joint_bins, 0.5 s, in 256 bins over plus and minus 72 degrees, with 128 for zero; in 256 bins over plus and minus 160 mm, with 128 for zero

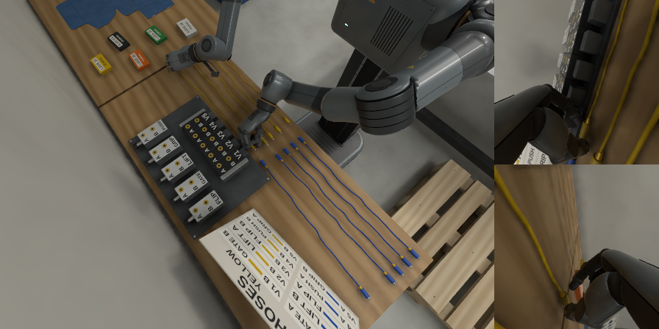R joints 27 81 -65 103 -3 -68 69, 552 -518 27, 4 -75 -66, 97 -12 20, 10, tips 16 28 124, 25 65 125, 6 44 75, -13 40 67. L joints 94 18 -116 103 39 -87 99, 532 -31 19, 26 52 -81, -96 25 -14, 10, tips 16 -28 124, 25 -65 125, 6 -44 75, -13 -40 67. Torso joints 632. Base. Camera 729 240 754, -18 -29 -94, -78 62 -5

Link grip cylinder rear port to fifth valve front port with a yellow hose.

127 126 127 126 127 128 129 27 128 128 128 128 128 128 128 128 128 128 128 128 122 116 137 111 148 110 136 27 129 128 128 128 128 128 128 128 128 128 128 128 129 128 128 128
